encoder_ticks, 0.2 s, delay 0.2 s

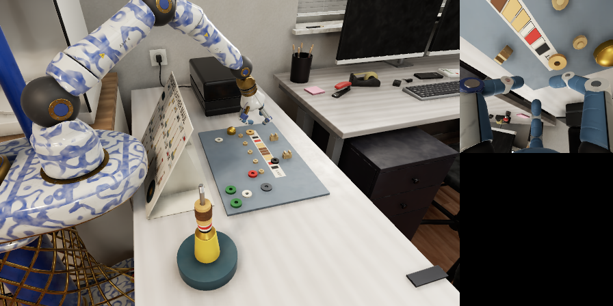R joints -31 55 -12 81 25 23 -107, 654 256 65, 36 16 -92, -37 93 2, 45, tips 0 -30 134, 27 15 134, -26 15 134. Torso joints 576. Base. Camera 284 -670 607, 21 79 -57, 96 -27 -1
1696,2679,1908,2968,2336,2307,833,45,0,-30,134,27,15,134,-26,15,134,576,0,0,2048

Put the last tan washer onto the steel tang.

1629,2721,1810,2882,2342,2460,1026,43,0,-30,132,26,15,132,-25,15,132,577,0,0,2048
